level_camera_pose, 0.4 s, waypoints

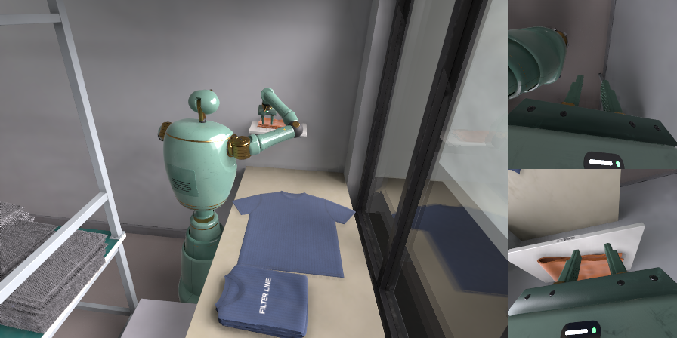R 90 636 1834, 3 94 34, -99 0 11, 44. L -328 1014 1889, -3 100 9, 31 -7 95, 33. Base. Camera 1877, 0 47 88, 100 -1 0
R523659708503594534401500511044 L418754722497600509531493595033 B500500500

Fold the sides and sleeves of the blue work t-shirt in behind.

L417751721483598512557500582033
